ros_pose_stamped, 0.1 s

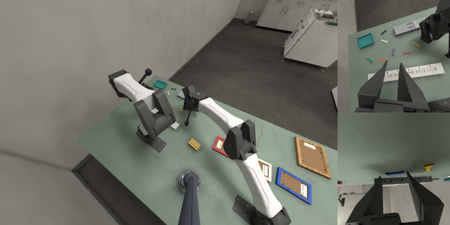R 393 211 16, 64 23 -73, -40 91 -6, 58. L 239 407 194, 72 -7 -69, -34 -90 -27, 30. Camera -101 44 637, 48 36 -80, 60 -80 0
right_pose: {position: {x: 0.3930, y: 0.2111, z: 0.0157}, orientation: {x: -0.203, y: 0.908, z: 0.048, w: 0.362}}
right_gripper: {position: 0.0580}
left_pose: {position: {x: 0.2387, y: 0.4066, z: 0.1937}, orientation: {x: -0.893, y: 0.217, z: -0.391, w: 0.056}}
left_gripper: {position: 0.0295}

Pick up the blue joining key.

right_pose: {position: {x: 0.3921, y: 0.2149, z: 0.0155}, orientation: {x: -0.195, y: 0.907, z: 0.065, w: 0.366}}
right_gripper: {position: 0.0586}
left_pose: {position: {x: 0.2386, y: 0.4066, z: 0.1936}, orientation: {x: -0.893, y: 0.217, z: -0.391, w: 0.056}}
